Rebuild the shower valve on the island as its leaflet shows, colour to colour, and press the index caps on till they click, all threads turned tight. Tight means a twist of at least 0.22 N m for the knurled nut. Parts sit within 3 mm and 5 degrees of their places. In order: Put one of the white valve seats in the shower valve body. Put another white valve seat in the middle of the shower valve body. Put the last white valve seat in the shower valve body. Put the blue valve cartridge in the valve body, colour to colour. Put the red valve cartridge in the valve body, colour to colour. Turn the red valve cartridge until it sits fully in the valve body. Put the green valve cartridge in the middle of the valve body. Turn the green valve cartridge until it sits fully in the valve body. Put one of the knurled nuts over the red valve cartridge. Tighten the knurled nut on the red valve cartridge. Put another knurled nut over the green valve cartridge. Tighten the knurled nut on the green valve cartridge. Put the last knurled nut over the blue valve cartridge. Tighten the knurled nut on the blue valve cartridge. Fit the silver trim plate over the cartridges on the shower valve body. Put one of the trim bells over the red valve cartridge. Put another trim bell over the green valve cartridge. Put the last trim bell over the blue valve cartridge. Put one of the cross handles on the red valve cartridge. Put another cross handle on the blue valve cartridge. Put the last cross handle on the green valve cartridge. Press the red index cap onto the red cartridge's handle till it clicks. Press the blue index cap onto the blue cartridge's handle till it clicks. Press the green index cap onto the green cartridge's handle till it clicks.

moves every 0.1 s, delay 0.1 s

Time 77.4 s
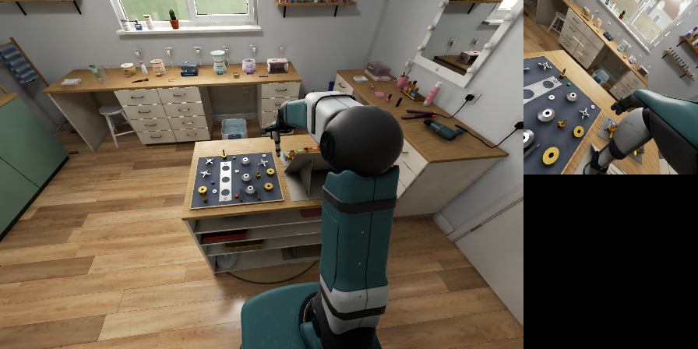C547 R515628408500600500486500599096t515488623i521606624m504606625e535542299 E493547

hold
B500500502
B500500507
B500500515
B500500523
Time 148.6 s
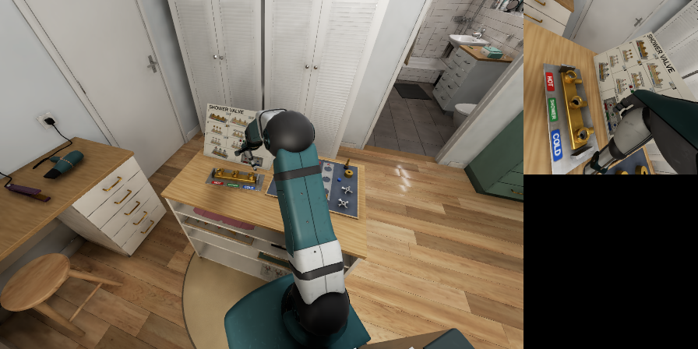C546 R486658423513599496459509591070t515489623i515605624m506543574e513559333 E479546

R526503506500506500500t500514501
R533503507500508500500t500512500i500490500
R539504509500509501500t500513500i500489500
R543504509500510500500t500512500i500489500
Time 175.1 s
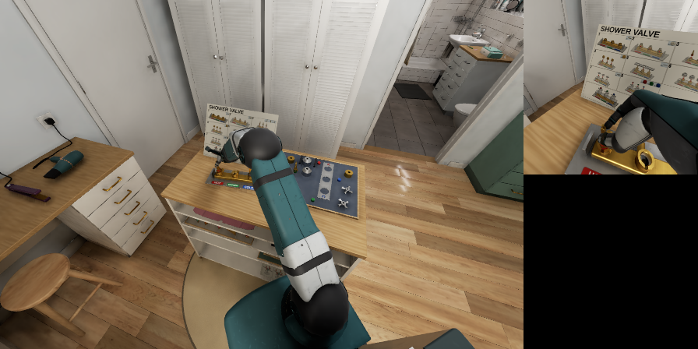C546 R444667430451587502516507598010t515529624i515562625m507544569e497574339 E479546

R495500505499476479500m500500502
R495500504500475480500m500500502
R495501504502474482500m499500502
R495501503504473483500m499500502
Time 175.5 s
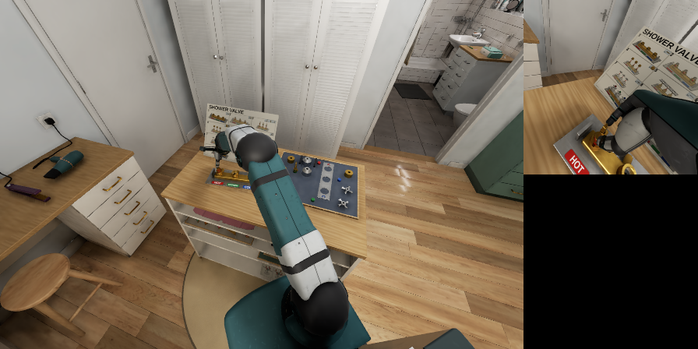C546 R443667430486598490477507597013t515527624i515566625m507544572e495579341 E479546

R495501503506473484500
R495502502507473485500
R495502501508473486500m500499501
R496501501510473487500
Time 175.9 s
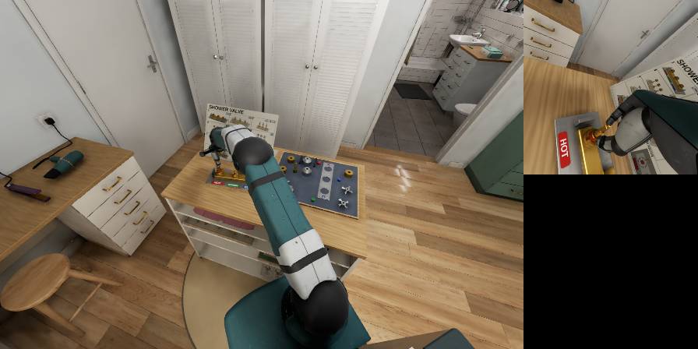C546 R443667430509600498445507583013t515527624i515566625m506544573e493581341 E479546

R497502501511474488500m500500501
R497503500513474488500
R497503499515475488500
R498503499517476489500
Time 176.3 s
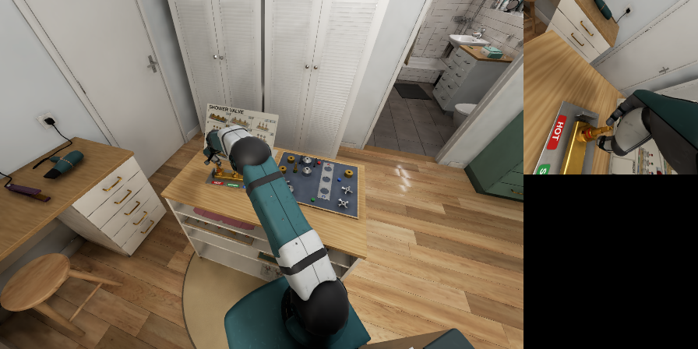C546 R442667430524594524418507557013t515527624i515566625m506544574e492578339 E479546

R500504499519478490500
R501504499520480491500
R500503501513488495500
R500502502504496498500
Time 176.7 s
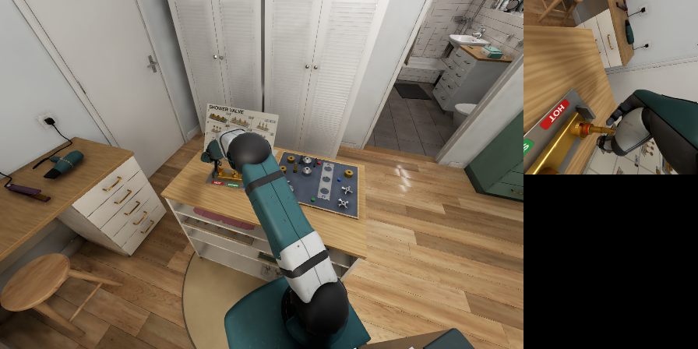C546 R441667429524579557405507531013t515527624i515566625m506544574e492573336 E479546

hold
hold
hold
hold
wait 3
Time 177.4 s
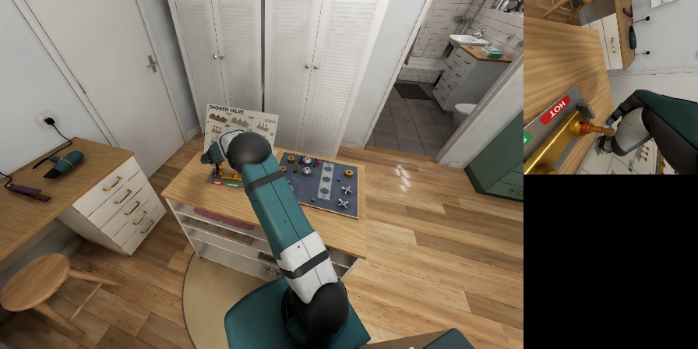C546 R441667429524578557405507530013t515527624i515566625m506544574e492573336 E479546

Rt500505500i500495500
hold
Ri500495500
Rt500504500i501495500
Rt500504500i501495500
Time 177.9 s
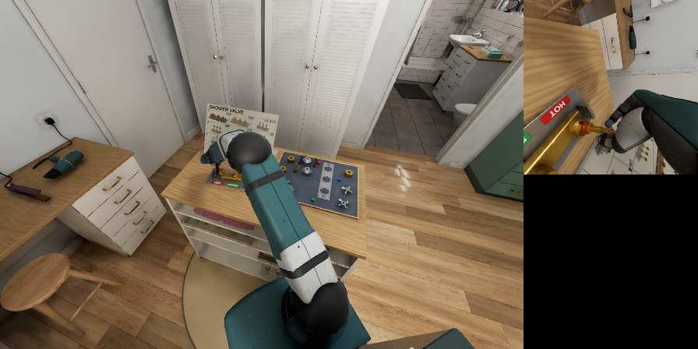C546 R441667429524578557405507530005t515532624i516561626m506544574e492573336 E479546

Rt500504500i501495500
Rt500504500i500495500
Rt500504500i500495500
Rt500502500i501494500
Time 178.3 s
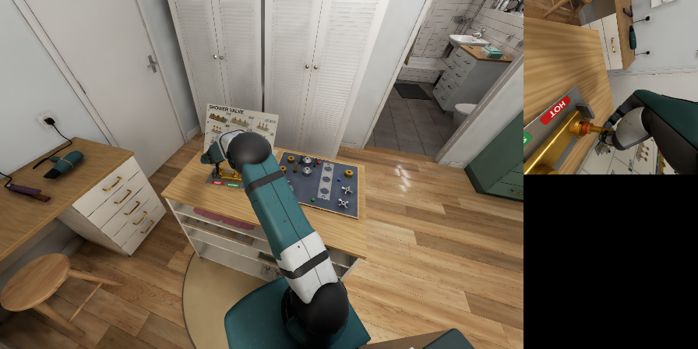C546 R441667429524578557405507530000t515536625i516556626m506544574e492573336 E479546

Rt500503499i501496498m500500499
R501501505495504502500i501496498m500500497
R501500507487512506500t500504498
R501500507482518509500m500500497
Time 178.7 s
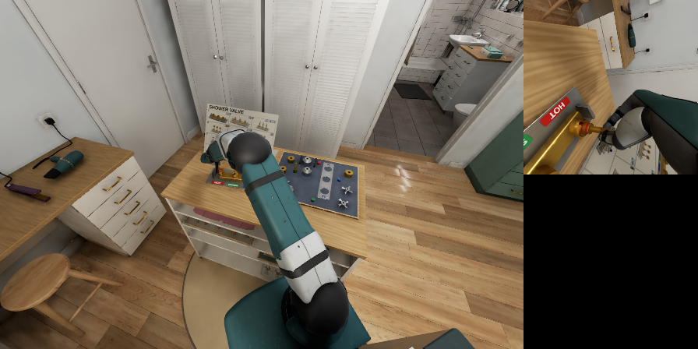C546 R442667430526586544409506541000t515536624i517555626m506544572e492575337 E479546

R501500507481521510500t501504499m500500497
R501500507483522510500
R502500507485523511500
R502500507487524511500
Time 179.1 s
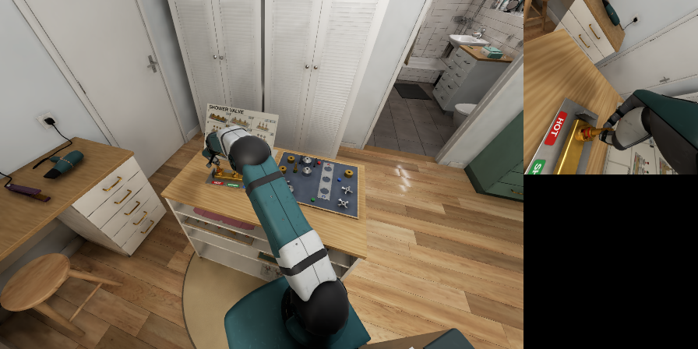C546 R442667430522596516424507564000t515536624i517555626m506544569e492579340 E479546

R502500506488524512500
R503501506490525512500
R504500506491525513500
R504500505493525514500
